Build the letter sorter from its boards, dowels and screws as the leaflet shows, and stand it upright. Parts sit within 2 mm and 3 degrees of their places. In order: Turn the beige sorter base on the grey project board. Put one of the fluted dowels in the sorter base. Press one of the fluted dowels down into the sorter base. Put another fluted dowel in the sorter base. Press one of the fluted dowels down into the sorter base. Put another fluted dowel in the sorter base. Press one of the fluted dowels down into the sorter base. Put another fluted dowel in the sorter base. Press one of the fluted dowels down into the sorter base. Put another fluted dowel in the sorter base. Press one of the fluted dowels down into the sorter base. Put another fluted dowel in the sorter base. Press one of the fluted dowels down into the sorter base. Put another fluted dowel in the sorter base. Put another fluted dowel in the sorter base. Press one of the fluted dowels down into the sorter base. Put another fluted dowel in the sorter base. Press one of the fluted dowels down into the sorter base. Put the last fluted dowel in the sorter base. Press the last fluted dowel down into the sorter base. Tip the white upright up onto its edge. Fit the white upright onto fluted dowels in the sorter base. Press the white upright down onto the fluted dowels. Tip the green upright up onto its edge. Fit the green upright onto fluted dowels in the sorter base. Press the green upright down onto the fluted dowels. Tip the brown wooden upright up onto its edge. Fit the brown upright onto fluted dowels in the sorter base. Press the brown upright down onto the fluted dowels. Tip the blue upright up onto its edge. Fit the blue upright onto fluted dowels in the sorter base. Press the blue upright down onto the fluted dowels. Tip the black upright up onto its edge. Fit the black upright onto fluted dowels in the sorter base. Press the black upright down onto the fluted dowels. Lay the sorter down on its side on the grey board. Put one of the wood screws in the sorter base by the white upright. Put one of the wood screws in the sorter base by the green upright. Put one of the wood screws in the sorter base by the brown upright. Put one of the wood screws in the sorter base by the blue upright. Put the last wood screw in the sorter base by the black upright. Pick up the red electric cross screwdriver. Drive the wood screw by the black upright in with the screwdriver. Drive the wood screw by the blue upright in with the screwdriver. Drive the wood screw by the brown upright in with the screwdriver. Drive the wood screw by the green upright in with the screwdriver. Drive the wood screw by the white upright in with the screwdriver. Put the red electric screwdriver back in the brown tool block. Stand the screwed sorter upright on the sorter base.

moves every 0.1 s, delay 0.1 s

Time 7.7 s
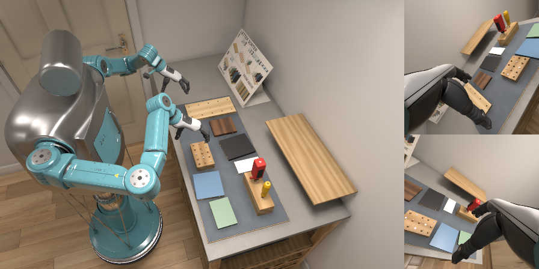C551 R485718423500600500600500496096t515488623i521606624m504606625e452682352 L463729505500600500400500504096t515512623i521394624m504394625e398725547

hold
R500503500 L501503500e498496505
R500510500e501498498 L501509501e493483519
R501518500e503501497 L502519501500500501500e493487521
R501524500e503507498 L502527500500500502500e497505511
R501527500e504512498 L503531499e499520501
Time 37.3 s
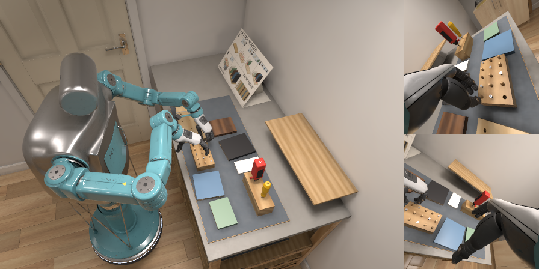C551 R485739423500600500600500496096t515488623i521606624m504606625e456692351 L498782473500600500423500564015t516468625i524438625m507438626e423758524

hold
L500504500
L500509500
L500512500
L501513501
L500511501
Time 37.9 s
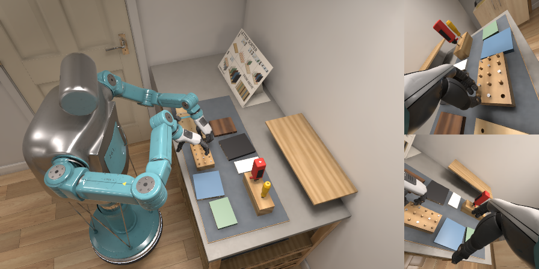C551 R485739423500600500600500496096t515488623i521606624m504606625e456692351 L498785473500600500423500564015t516468625i524438625m507438626e422759524

L500507500
L500503500
hold
hold
Lt499494499i500504500m500506499
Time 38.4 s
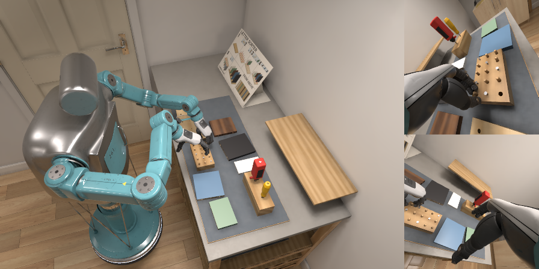C551 R485739423500600500600500496096t515488623i521606624m504606625e456692351 L498788473500600500423500564015t516468625i524438625m507438626e421760523

hold
Lt500497500i500505500m500506500
Lt500502500i500505500m500505500
Li500505500m500505500
Li500505500m500504500
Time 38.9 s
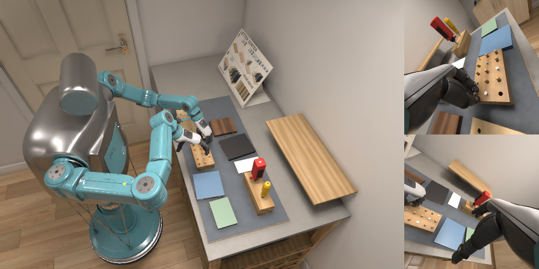C551 R485739423500600500600500496096t515488623i521606624m504606625e456692351 L498788473500600500423500564005t515465624i524445626m507446625e421760523

Lt500498500i500501500m499501500
Lm499500499
Lt500496499i499501499m500501499
hold
Lt500498500
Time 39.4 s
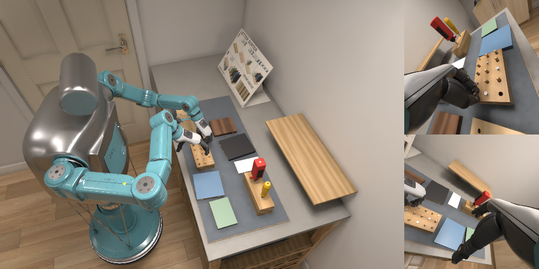C551 R485739423500600500600500496096t515488623i521606624m504606625e456692351 L498788473500600500423500564001t515463624i524446625m506448625e421760523

hold
hold
hold
hold
Lm500501500
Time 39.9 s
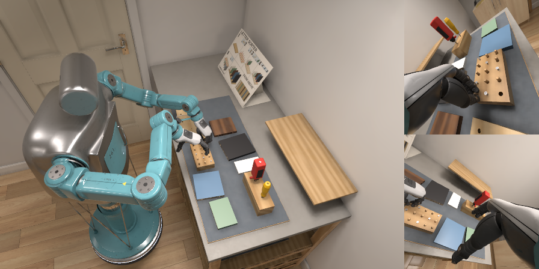C551 R485739423500600500600500496096t515488623i521606624m504606625e456692351 L498788473500600500423500564001t515463624i524446625m507448625e421760523

L500499500t501498499
L500497500
L500494500
L500489500
L500485502
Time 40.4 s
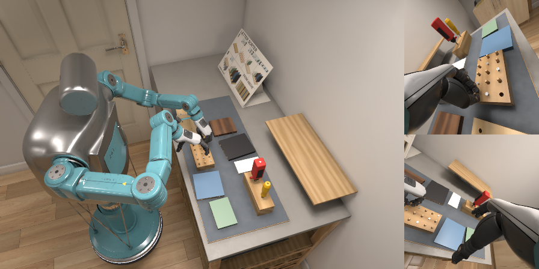C551 R485739423500600500600500496096t515488623i521606624m504606625e456692351 L498786473500600500423500564001t515463624i524446625m507449625e421759524

L499482506
L497483515
L494488528
L491494541
L489499549
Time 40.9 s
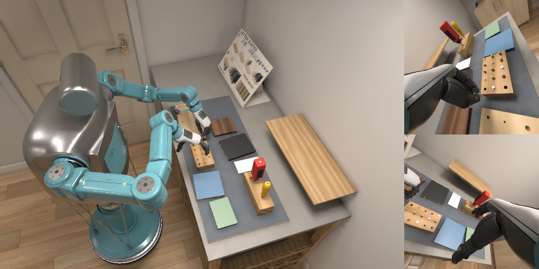C551 R485739423500600500600500496096t515488623i521606624m504606625e456692351 L497779482500600500423500564001t515463624i524446625m507449625e421756529

L489501551e476490525
L489502552e476490523
L489502552e477488522
L489502552e478487520
L489501552e480486517
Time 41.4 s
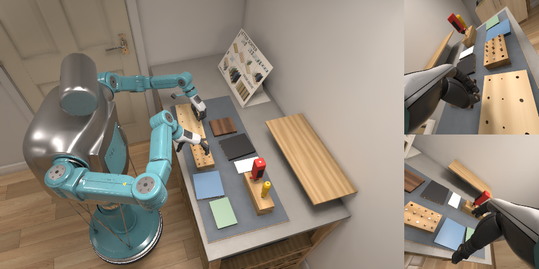C551 R485739423500600500600500496096t515488623i521606624m504606625e456692351 L491779509501600500423501564001t515463624i524446625m507449625e408750542

L489502552e482487514
L489502552e485488512
L489502552
L489503549
L490506543
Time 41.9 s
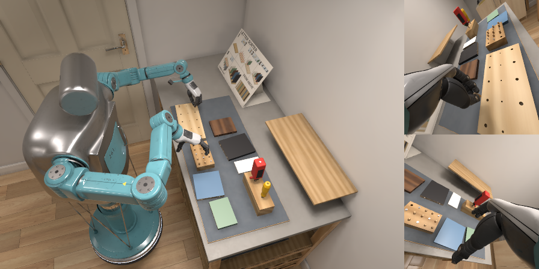C551 R485739423500600500600500496096t515488623i521606624m504606625e456692351 L485780537501600499423501564001t515463624i524446625m507449625e399744549

L493511533t499498500
L496516519
L499516508
L500512502
L500506500
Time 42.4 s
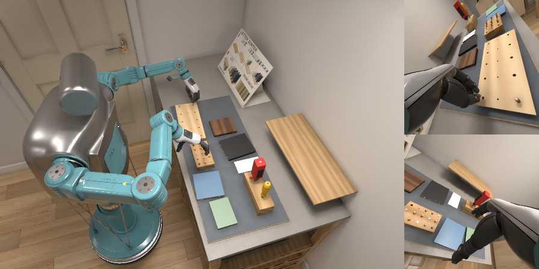C551 R485739423500600500600500496096t515488623i521606624m504606625e456692351 L482786549500600500423501564001t515463624i524446625m507449625e397743550

hold
hold
hold
L500502500
L500503500
L500504501
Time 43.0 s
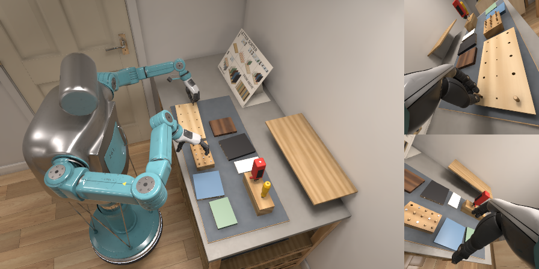C551 R485739423500600500600500496096t515488623i521606624m504606625e456692351 L482788549500600500423500564001t515463624i524446625m507449625e397744550

L500504501
L500505500
L500505500
L500504500
L500502500
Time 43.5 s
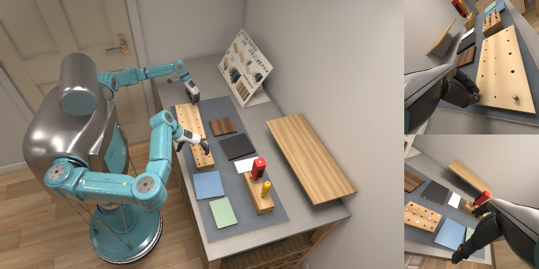C551 R485739423500600500600500496096t515488623i521606624m504606625e456692351 L482790549500600500423500564000t515463624i524446625m507449625e398745549

Lt501499500
hold
L500501500t500499500i500501500
Lt500501500i500499500m500499500
Lm500498500
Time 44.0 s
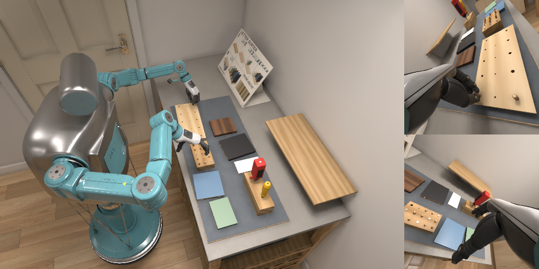C551 R485739423500600500600500496096t515488623i521606624m504606625e456692351 L482791549500600500423500564000t515463625i524446626m507449625e398745549

Lt500502500i500498500m500497500
Lt500503500i500497500m500497500
Lt500506500i500494500m500493500
Lt500504500m500492500
hold
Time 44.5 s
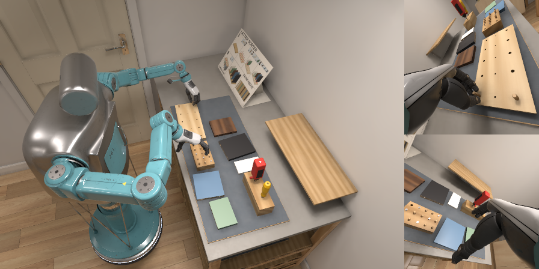C551 R485739423500600500600500496096t515488623i521606624m504606625e456692351 L482791549500600500423500564011t515467625i524441625m507443625e398745549

hold
L500499500
L500492500
L500485500
L502488498
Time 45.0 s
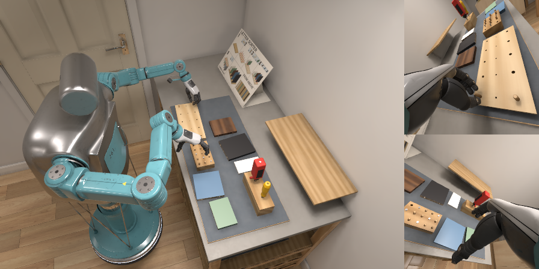C551 R485739423500600500600500496096t515488623i521606624m504606625e456692351 L482788549500600500423500564015t515469624i524438626m507438625e398744549

L505495495
L508501493
L508504493
L505508496
L502510499
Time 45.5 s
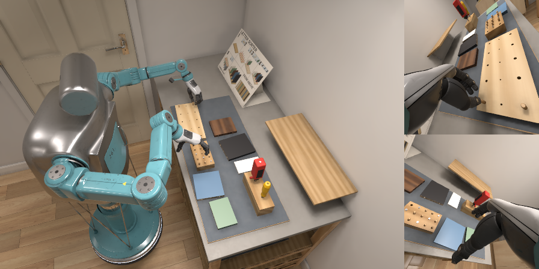C551 R485739423500600500600500496096t515488623i521606624m504606625e456692351 L485787546500600500423500564016t515469625i524438626m507438625e400744549

L500513500t501499500
L499514500
L499514500t500498500
L499515500
hold
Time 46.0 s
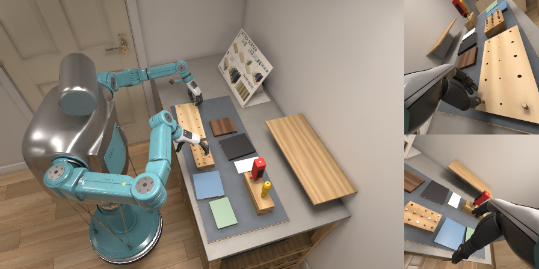C551 R485739423500600500600500496096t515488623i521606624m504606625e456692351 L485789547501600501423500564015t516469624i524438626m507438625e400745549

L499511500
L499504499
L500496499
L501487499
L501482499
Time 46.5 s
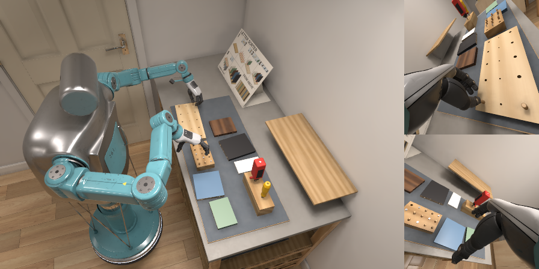C551 R485739424500600500600500496096t515488623i521606624m504606625e456692351 L486788547500600500423500564014t515468624i524438626m507438625e400745549

L500487499t500501500
hold
hold
hold
hold
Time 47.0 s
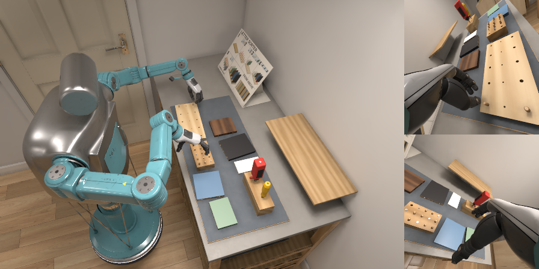C551 R485739423500600500600500496096t515488623i521606624m504606625e456692351 L486784546500600500423500564015t515468624i524438626m507438625e400743550

hold
hold
L500500499
L500499491
L500499480
L500499465
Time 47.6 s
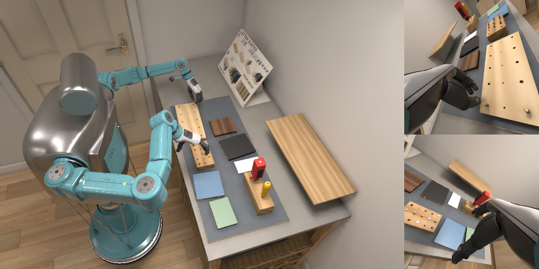C551 R485739424500600500600500496096t515488623i521606624m504606625e456692351 L486784545500600500423500564015t515468624i524438626m507438625e400743550

L500498453
L500497447
L500498445
L501498444
L501497444
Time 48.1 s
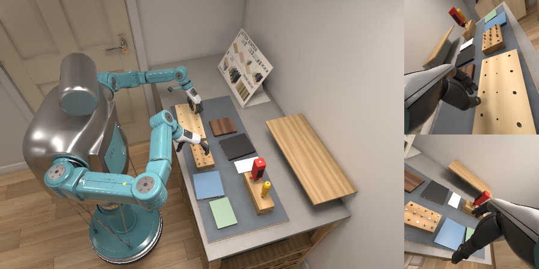C551 R485739423500600500600500496096t515488623i521606624m504606625e456692351 L486783521500600500423500564015t515468624i524438626m507438625e400747547

L501497445
L500497445e517517480
L500497445
L500498444
L500498444
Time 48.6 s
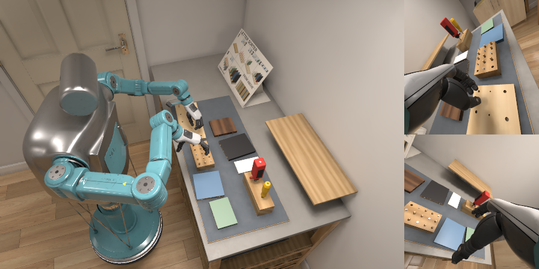C551 R485739423500600500600500496096t515488623i521606624m504606625e456692351 L486781492500600500423500564015t515468624i524438626m507438625e408755538

L500498446
L500499452
L500501461
L500503475
L500504488
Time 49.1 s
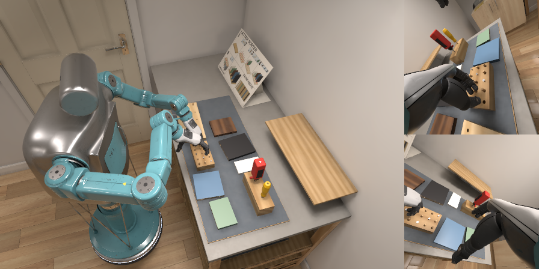C551 R485739423500600500600500496096t515488623i521606624m504606625e456692351 L486781465500600500423500564015t515468624i524438626m507438625e418762524

hold
L500502500
hold
hold
L500500500
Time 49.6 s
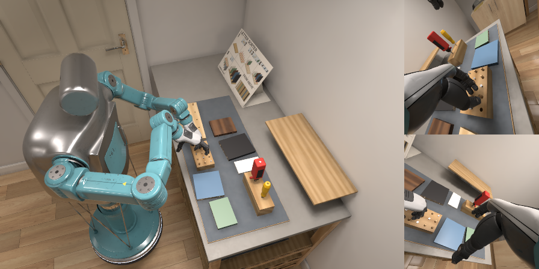C551 R485739423500600500600500496096t515488623i521606624m504606625e456692351 L486782462500600500423500564015t515468624i524438626m507438625e418763521

L500502500500501501500
L500506500
L500509500
L499512500
L500511499
L500509500
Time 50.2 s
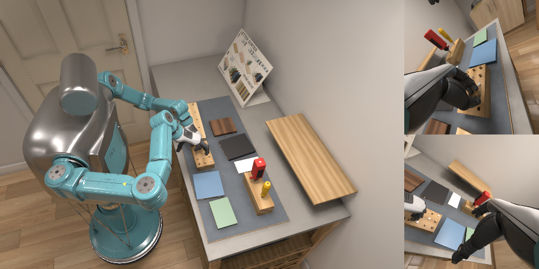C551 R485739423500600500600500496096t515488623i521606624m504606625e456692351 L486786462499600500424499565015t515468624i524438626m507438625e417763521

L500505500
hold
hold
Lt500497500i500503500m500502500
Lt500495500i500506500m500504500
Lt500495500m500504500
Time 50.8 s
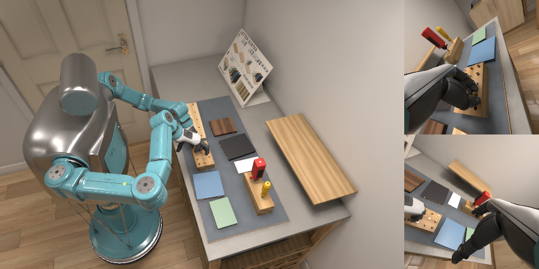C551 R485739423500600500600500496096t515488623i521606624m504606625e456692351 L486788462499600500424499565012t515467625i524440626m507439625e416764521

Lt500495500i500506500m500505500
Lt500495500i500506500m500505500
Lt500495500m500505500
Lt500499499i500502499m499500500
Lt500498499i499502499m500500499
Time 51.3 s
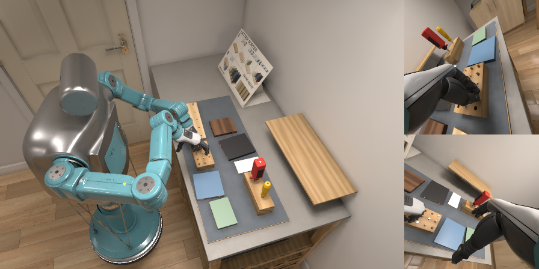C551 R485739423500600500600500496096t515488623i521606624m504606625e456692351 L486788462499600500424500565000t515461625i524448626m507446626e416764521

Lm500500499
Lt501496499i500502499m500502499
hold
Li500502500
Lt500497499m500502500
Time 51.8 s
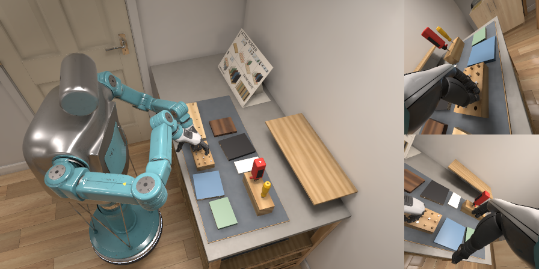C551 R485739423500600500600500496096t515488623i521606624m504606625e456692351 L486788462499600500424500565000t515460624i524449625m506445625e416764521

hold
hold
hold
hold
L500498500
